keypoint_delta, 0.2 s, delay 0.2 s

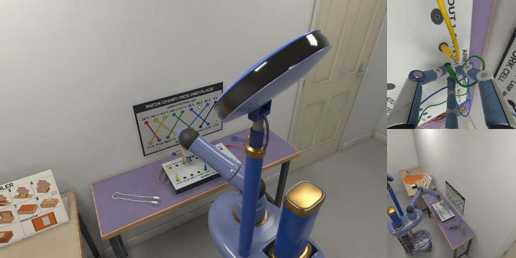R -85 1075 1239, 4 91 42, 22 -41 88, 21, tips 0 -18 146, 17 9 146, -16 9 146. Base. Camera 1157, -3 57 82, 100 6 0

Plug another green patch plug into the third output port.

R501477548480507409510537414t500499500i500501500m500500500 B500500500
